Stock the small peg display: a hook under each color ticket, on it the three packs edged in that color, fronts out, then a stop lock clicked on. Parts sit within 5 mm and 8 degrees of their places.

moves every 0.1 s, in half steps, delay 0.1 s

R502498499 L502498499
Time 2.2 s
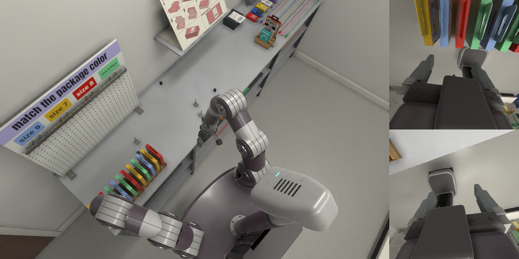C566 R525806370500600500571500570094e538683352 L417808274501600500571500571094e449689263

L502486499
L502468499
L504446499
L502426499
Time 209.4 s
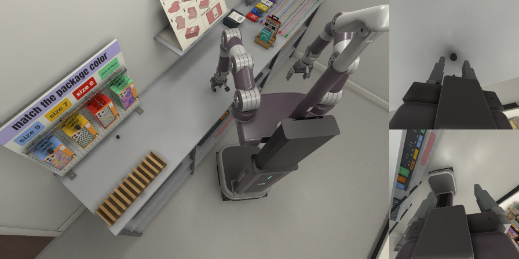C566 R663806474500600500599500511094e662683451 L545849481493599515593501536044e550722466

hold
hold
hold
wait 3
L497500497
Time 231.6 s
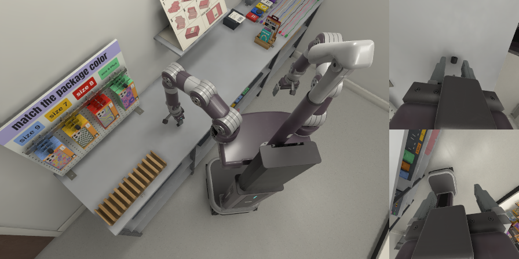C566 R639806445500600500599500511094e638683422 L485847416515599508562497422040e484720409

L500488494544502449500
L497488488540504450500
L498494486533506460500
L498502486523504471500
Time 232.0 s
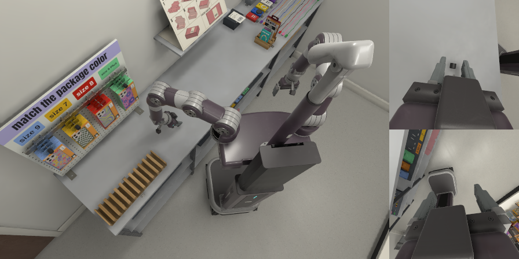C566 R638806445500600500599500511094e638683422 L485845415549579536560500420040e470729391

L500508492512502484500
L501508498
L502504499
hold
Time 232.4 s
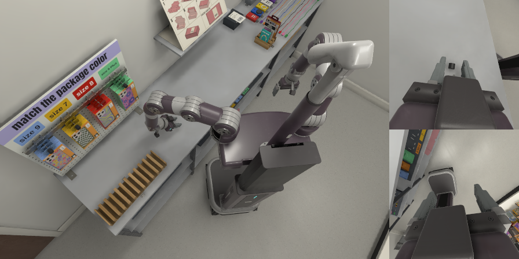C566 R638806446500600500599500511094e638683423 L484846414557571542559500419040e467737385

hold
hold
hold
L502514501
L505528503
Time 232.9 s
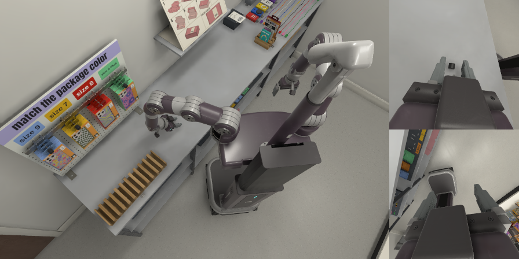C566 R638806445500600500599500511094e638683423 L484847414557571542559500419040e467738385

L503538503
L502540501
L502530499
L502516499
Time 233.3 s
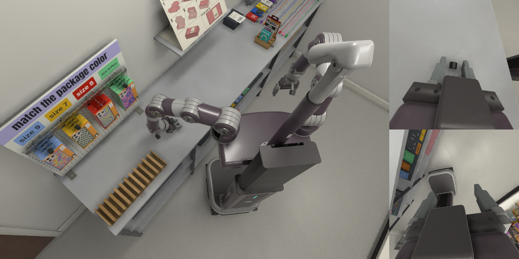C566 R638806446500600500599500511094e638683423 L485856415557571541559500419040e467746385

L501506498
L501500498
L502498499500500500500
hold
